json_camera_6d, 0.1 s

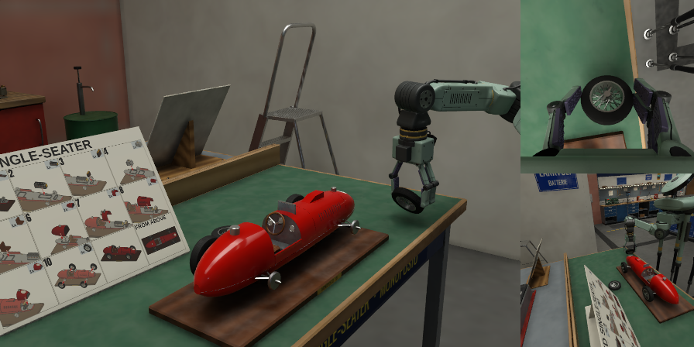R 373 53 1336, 6 94 33, 64 22 -74, 83. Base. Camera 508, -1 -96 -29
{"arm": {"position": [0.373, 0.053, 1.336], "rotation": [0.766, -0.256, 0.590, 0.640, 0.220, -0.736], "gripper": 0.083}, "base": [0.000, 0.000, 0.000]}

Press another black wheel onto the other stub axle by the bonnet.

{"arm": {"position": [0.365, 0.058, 1.313], "rotation": [0.854, -0.148, 0.498, 0.519, 0.241, -0.820], "gripper": 0.072}, "base": [0.000, 0.000, 0.000]}
